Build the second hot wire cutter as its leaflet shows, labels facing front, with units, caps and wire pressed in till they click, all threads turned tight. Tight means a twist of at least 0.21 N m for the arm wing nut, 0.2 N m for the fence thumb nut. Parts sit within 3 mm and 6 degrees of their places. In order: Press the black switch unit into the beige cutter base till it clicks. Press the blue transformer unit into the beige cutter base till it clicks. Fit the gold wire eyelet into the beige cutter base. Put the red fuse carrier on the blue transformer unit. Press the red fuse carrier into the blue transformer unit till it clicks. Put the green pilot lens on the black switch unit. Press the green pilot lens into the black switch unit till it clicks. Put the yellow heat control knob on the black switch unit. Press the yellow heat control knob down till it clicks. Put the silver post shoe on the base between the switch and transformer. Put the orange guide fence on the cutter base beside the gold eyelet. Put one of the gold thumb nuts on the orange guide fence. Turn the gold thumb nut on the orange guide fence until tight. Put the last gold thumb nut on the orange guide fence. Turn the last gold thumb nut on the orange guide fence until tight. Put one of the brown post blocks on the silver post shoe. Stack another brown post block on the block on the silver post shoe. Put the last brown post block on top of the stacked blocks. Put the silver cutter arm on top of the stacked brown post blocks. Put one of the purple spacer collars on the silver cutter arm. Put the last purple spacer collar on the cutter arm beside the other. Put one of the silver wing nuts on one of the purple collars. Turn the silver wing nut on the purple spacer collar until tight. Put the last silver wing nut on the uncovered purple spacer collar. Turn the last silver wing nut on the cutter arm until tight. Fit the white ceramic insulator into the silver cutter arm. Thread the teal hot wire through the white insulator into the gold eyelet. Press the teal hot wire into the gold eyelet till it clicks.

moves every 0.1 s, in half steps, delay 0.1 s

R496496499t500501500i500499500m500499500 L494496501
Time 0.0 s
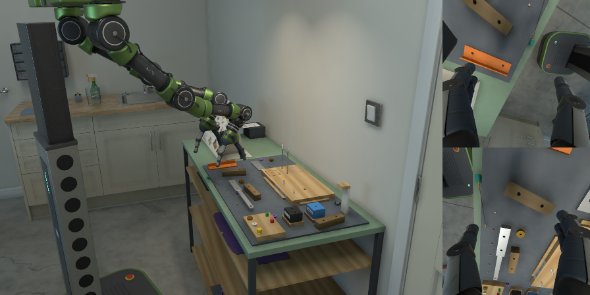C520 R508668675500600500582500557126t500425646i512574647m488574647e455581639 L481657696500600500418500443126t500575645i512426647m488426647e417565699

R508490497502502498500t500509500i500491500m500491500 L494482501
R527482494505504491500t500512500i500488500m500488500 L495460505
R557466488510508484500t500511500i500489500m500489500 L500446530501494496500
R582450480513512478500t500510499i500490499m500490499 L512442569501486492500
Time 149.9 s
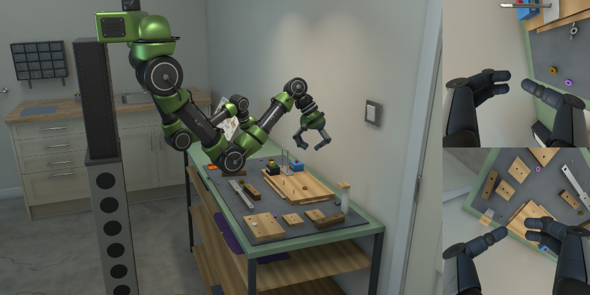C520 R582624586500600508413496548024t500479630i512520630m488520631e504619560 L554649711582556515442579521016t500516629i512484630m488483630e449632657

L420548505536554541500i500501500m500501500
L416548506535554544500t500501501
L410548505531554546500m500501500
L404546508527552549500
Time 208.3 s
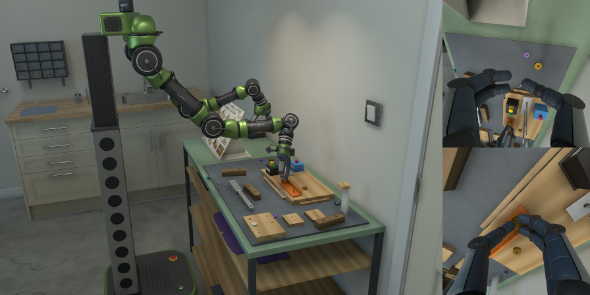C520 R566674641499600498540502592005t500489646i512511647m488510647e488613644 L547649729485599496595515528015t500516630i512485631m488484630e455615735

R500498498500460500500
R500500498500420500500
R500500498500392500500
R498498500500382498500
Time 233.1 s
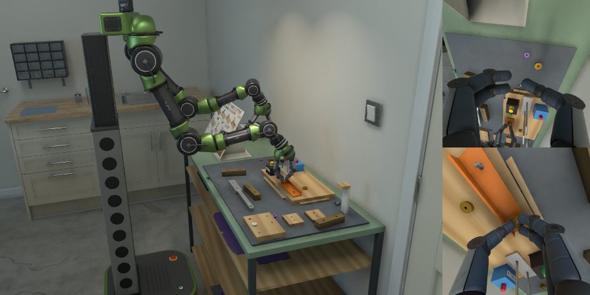C520 R567676641502600500402502519004t500489645i512510647m488510647e462629637 L547649729485599496595515528015t500516630i512485631m488484630e455615735

R496514501500598500500
R498510500500602500500m500500501
R500500500500574500500i500503501
R498490500498540500500t500496500i500509502m500505502
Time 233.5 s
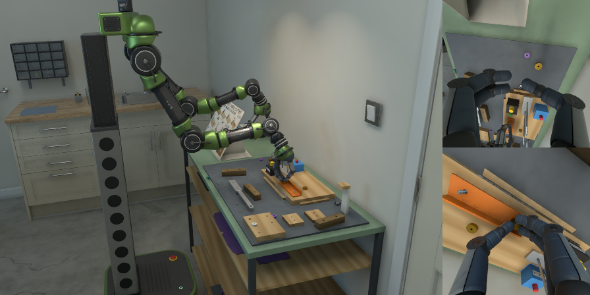C520 R566676641502600500424501565004t500488646i512507645m488510646e466627640 L547649730485599496595515528015t500516630i512485631m488484630e456615735

R498486500500516502500t500489499i500518501m500513501
R496486503t500489500i500514501m500515501
R494488503502502502500i500508500m500509500
Rm500503500
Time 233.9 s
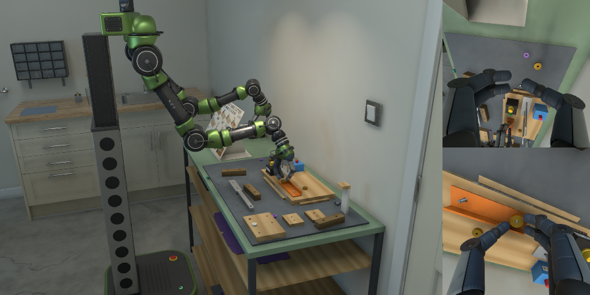C520 R567675641501600500432501573025t500479645i512522647m488521647e469626641 L547649730485599496595515528015t500516630i512485631m488484630e456615735

hold
Ri500499500
hold
hold
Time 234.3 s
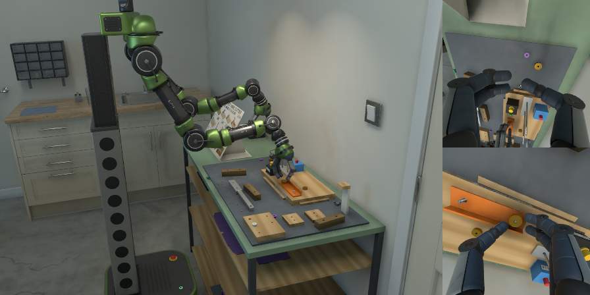C520 R566675641500600500432500573028t500477646i512522647m488523647e469626641 L547649730485599496595515528015t500516630i512485631m488484630e455615735

hold
R498508500
R498518500
R498526498
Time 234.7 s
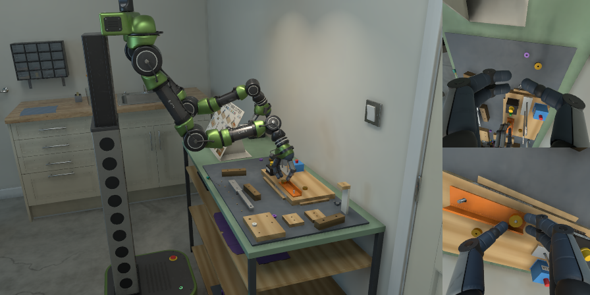C520 R566675641500600500432500573028t500477646i512521647m488523647e469626641 L547649729485599496595515528015t500516630i512485631m488484630e455615735

R498526498t500504500i500495500m500495500
R498518500t500505500i500494500m500494500
Rt500505500i500494500m500494500
Rt500500499i500494500m500494500
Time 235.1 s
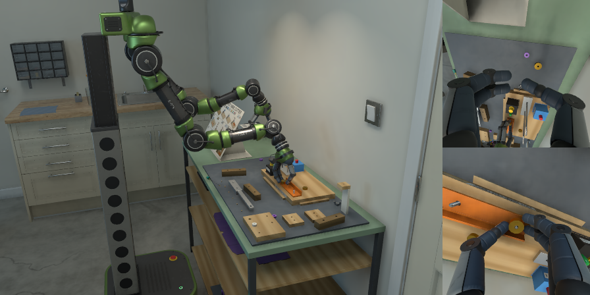C520 R566680641500600500432500573021t500480646i512517647m488518647e468626641 L547649729485599496595515528015t500516630i512485631m488484630e455615735

Rt500499500i500494500m500497500
Ri500494499m500499499
R498498500t500507498i500495498m500494498
Rt500519493i500488495m500486495
R498498500500502500500t500520491i500487494m500485494
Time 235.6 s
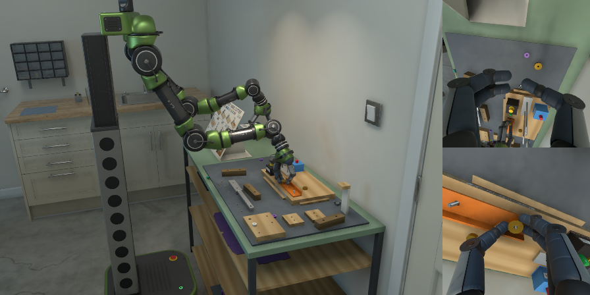C520 R566680641500600500432500573018t500479646i512513647m488516647e468626641 L547649730485599496595515528015t500516630i512485631m488484630e455615735

R498498500500510500500t500521491i500485493m500483493
R498496500500518500500t500521490i500484492m500482492
R498496500498532500500t500522490i500483492m500481492
R498496500498544500500
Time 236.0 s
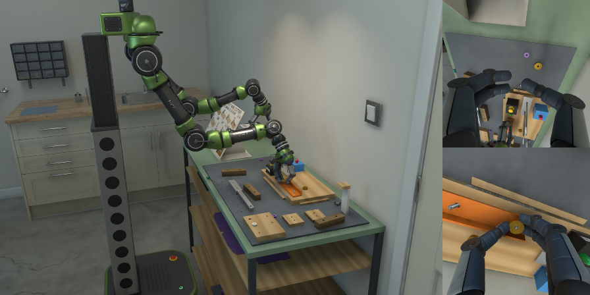C520 R566680641500600500436500577015t500482645i512512646m488515647e469626641 L547649729485599496595515528015t500516630i512485631m488484630e455615735

R498496500498552500500t500523489i500483492m500480491
R498496500500552500500t500526487i500481491m500478490
R498496500500546500500t500528485i500479489m500475488
R498496502500536500500
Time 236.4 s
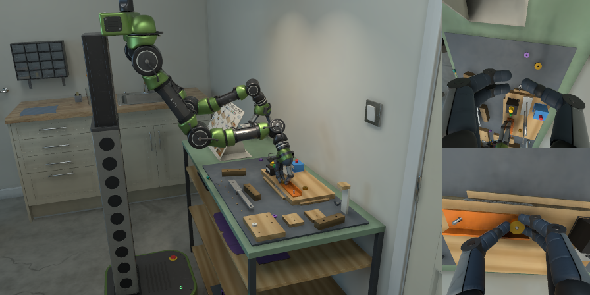C520 R566680641500600500459500591013t500483644i512511646m488515647e474623642 L547649729485599496595515528015t500516630i512485631m488484630e455615735

hold
hold
R498496502500504498500
hold
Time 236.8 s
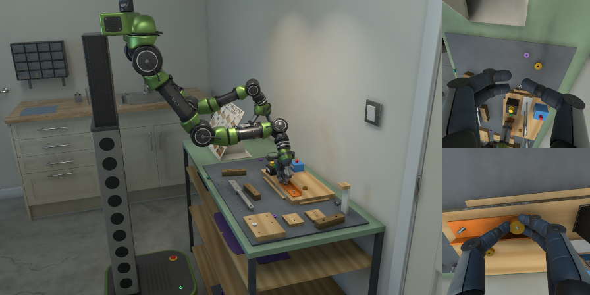C520 R566680641499600500473500596013t500483644i512511646m488515647e476622643 L547649729485599496595515528015t500516630i512485631m488484630e455615735

hold
Rt500521490i500484493m500480492
Rt500507497i500495498m500493498
Rt500499500i500501500m500501500
Rt500498500i500502500m500502500
Rt500497500i500503500m500503500
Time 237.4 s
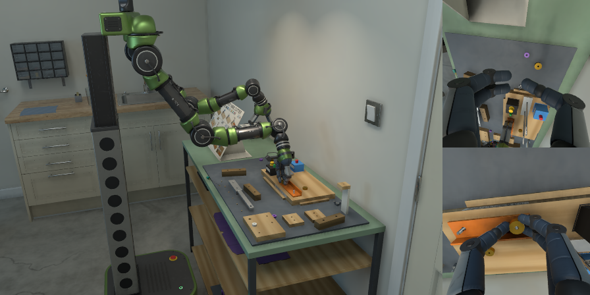C520 R566680641500600500474500597016t500481644i512512646m488517647e476622643 L547649729485599496595515528015t500516630i512485631m488484630e455615735

Ri500503500m500503500
R498498500t500498500
Rt500499500i500502500
R498498500500498500500t500502500
R498498500500482500500i500501499
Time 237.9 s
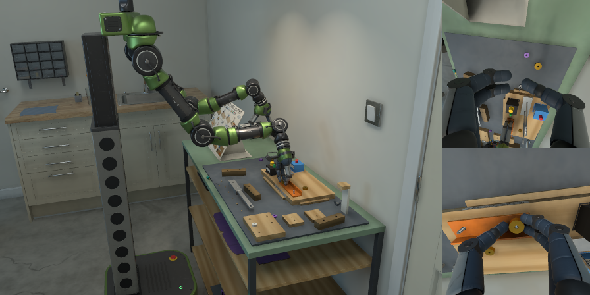C520 R566680641500600500474500597022t500478644i512516646m488520647e476622643 L547649730485599496595515528015t500516630i512485631m488484630e455615735

R498498500500464500500
R496498501500452500500
R496498501498448500500
R496498501498448500500i500499500
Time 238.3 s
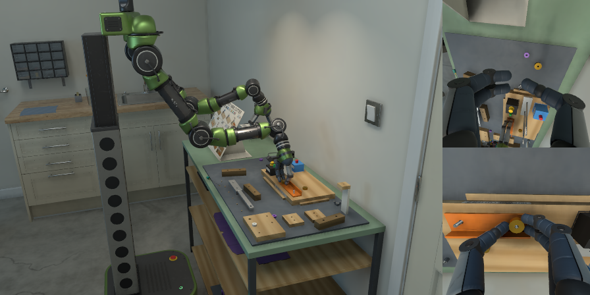C520 R567680641500600500458500591021t500480644i512517646m488520647e473623642 L547649730485599496595515528015t500516630i512485631m488484630e455615735

R498498500500450500500t500498501i500498501m500495499
R498498500500464498500m500494499
Rt500498501i500497501
Ri500501500m500499500
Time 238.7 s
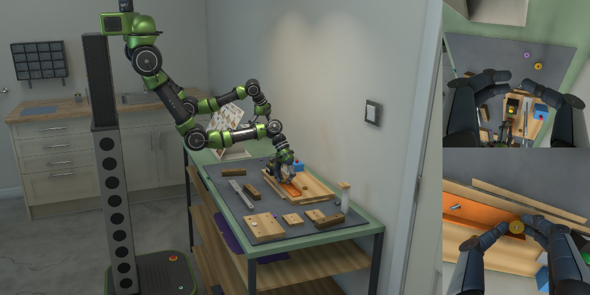C520 R566680641500600500434500575021t500479645i512516646m488518647e469626641 L547649729485599496595515528015t500516630i512485631m488484630e455615735

Rt500511496i500492497m500492497
Rt500523490i500484493m500484493
R498498500500502500500t500530484i500477489m500477489
R498496502500508500500t500527486i500479490
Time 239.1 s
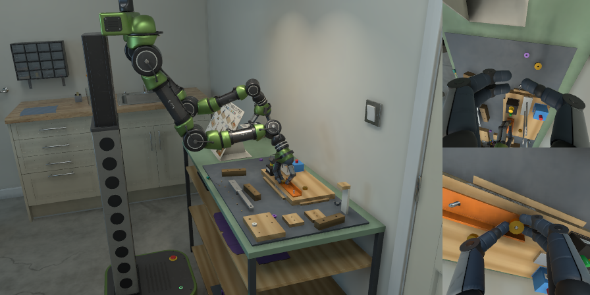C520 R566680641500600500432500574015t500482644i512513646m488515646e468626641 L547649730485599496595515528015t500516630i512485631m488484630e455615735

R498496502500518500500i500479490m500476489
R498496502500532500500t500521490i500484493m500480491
R498496502500544500500t500520491i500485494m500480492
R500496502500552500500t500523489i500484492m500478490
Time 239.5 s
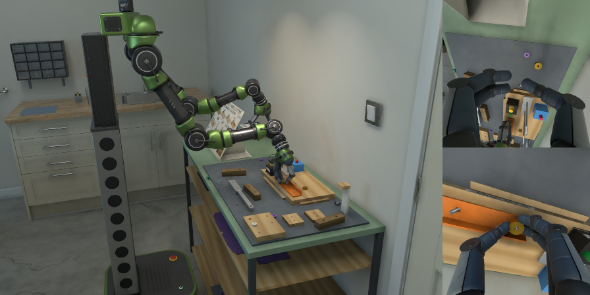C520 R566680640500600500442500581014t500483643i512511645m488516646e470626641 L547649729485599496595515528015t500516630i512485631m488484630e455615735

R500496502500554500500t500526487i500482491m500475488
R500496502500546498500
R500496500500536498500
R500496500498522498500i500483492
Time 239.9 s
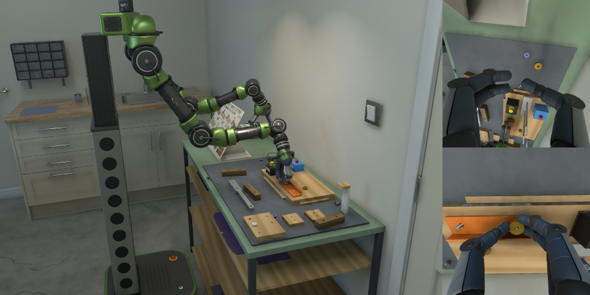C520 R566680641500600500467500594013t500483643i512510645m488516646e474623642 L547649729485599496595515528015t500516630i512485631m488484630e455615735

R500496500498512500500
hold
hold
hold
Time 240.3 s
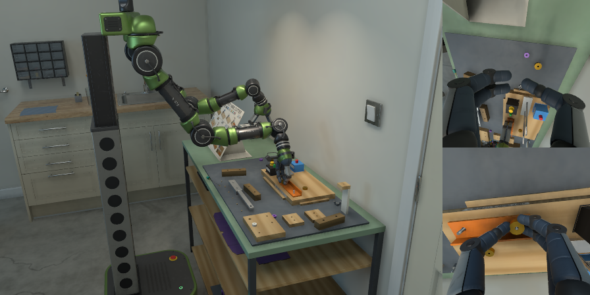C520 R566680641499600500474500596013t500483643i512510645m488516646e476622643 L547649730485599496595515528015t500516630i512485631m488484630e455615735

Rt500513495i500491497m500486495
Rt500499500i500499500m500499500
Rt500498500i500501500m500501500
Rt500497500i500503500m500502500
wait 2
R498498500500492500500t500501500
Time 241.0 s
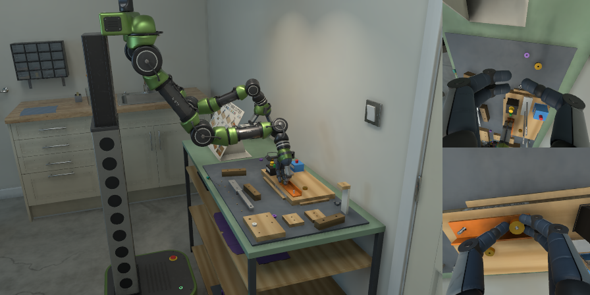C520 R566680641500600500474500597020t500480644i512514646m488519647e476622643 L547649730485599496595515528015t500516630i512485631m488484630e455615735

R498498502500474500500t500503500i500499499
R498498502500458500500
R498498500500448500500
R498498500500446500500
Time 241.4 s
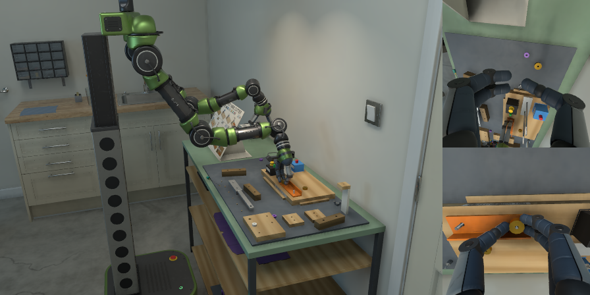C520 R566680641499600500462500593019t500481644i512515645m488519647e474623643 L547649729485599496595515528015t500516630i512485631m488484630e455615735

R498498500500446498500t500502499i500498499
R498498500500456498500t500497501i500503501m500495500
hold
R498498502m500495500
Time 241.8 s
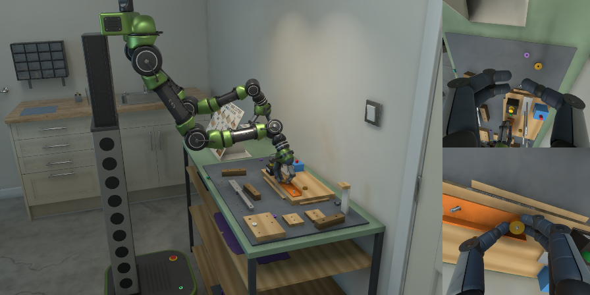C520 R566680640500600499436500577020t500480644i512515645m488519647e469626641 L547649729485599496595515528015t500516630i512485631m488484630e455615735

Rt500504499i500497499m500496498
Rt500514495i500489496m500490495
Rm500490495
R498496500500504500500t500513495m500489496
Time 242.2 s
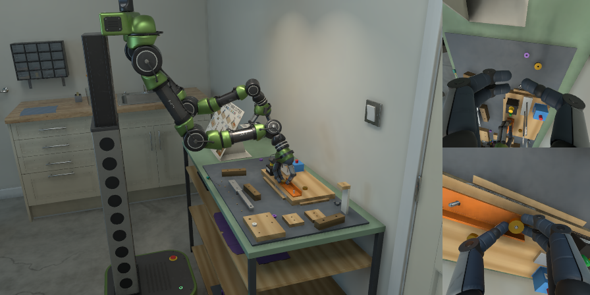C520 R566680641500600499432500574018t500480644i512515645m488515646e469626641 L547649730485599496595515528015t500516630i512485631m488484630e455615735

R498496500500512500500t500515494i500489496m500487495
R496496501500526500500t500518492i500487495m500485494
R496496501500540500500
R496496501500548500500t500520491i500485494m500482493
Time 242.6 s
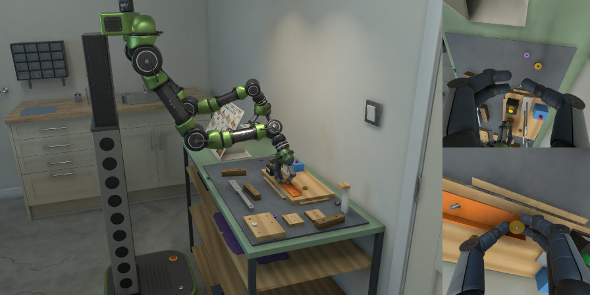C520 R566680641500600500437500578016t500482644i512514645m488515646e470626641 L547649729485599496595515528015t500516630i512485631m488484630e455615735

R498496502500552500500t500523489i500484493m500479491
R500496502500550500500t500525487i500483492m500476489
R500496502500542500500t500524488
R500496500500530498500i500485493
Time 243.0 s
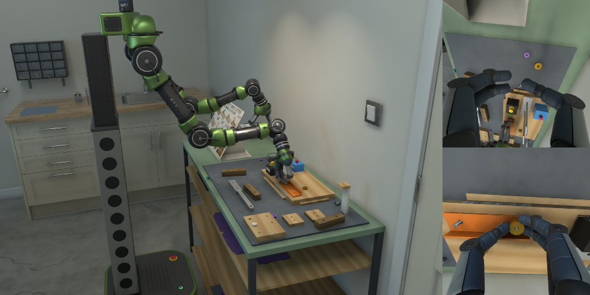C520 R566680641499600500462500593014t500483643i512511644m488516646e474623642 L547649729485599496595515528015t500516630i512485631m488484630e455615735

Rm500475488
hold
hold
hold
